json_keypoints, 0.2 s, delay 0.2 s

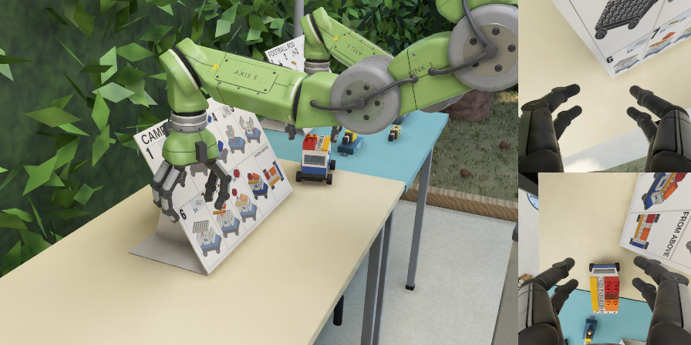R 467 -227 155, -2 4 -100, 92 39 0, 85, tips 19 -51 147, 18 50 147, -18 51 146, -18 -51 147. L 452 243 160, 2 0 -100, -38 -93 0, 71, tips 18 43 146, 18 -43 145, -18 -43 145, -18 43 145. Base. Camera -162 934 629, 51 -76 -40, -83 -56 0
{"right": {"points": [469.1, -232.6, 274.4, 418.3, -247.7, 154.6, 515.2, -207.1, 154.5], "thumb": [18.6, -50.7, 146.7], "index": [18.4, 50.4, 147.1], "middle": [-18.4, 51.3, 146.4], "ring": [-18.4, -50.6, 146.5]}, "left": {"points": [450.3, 243.8, 280.0, 435.1, 201.3, 160.0, 469.4, 285.1, 160.1], "thumb": [18.4, 43.3, 145.6], "index": [18.4, -43.3, 145.4], "middle": [-18.4, -43.2, 145.4], "ring": [-18.4, 43.4, 145.3]}, "base": [0.0, 0.0, 0.000]}

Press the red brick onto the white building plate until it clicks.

{"right": {"points": [496.7, -305.4, 277.3, 447.2, -324.9, 157.5, 544.6, -284.1, 157.1], "thumb": [18.6, -50.9, 146.7], "index": [18.4, 50.7, 147.0], "middle": [-18.4, 50.9, 147.2], "ring": [-18.4, -50.7, 147.2]}, "left": {"points": [450.3, 243.5, 280.0, 435.2, 201.1, 159.9, 469.4, 284.9, 160.2], "thumb": [18.4, 43.4, 145.6], "index": [18.4, -43.2, 145.4], "middle": [-18.4, -43.5, 146.0], "ring": [-18.4, 43.1, 145.3]}}
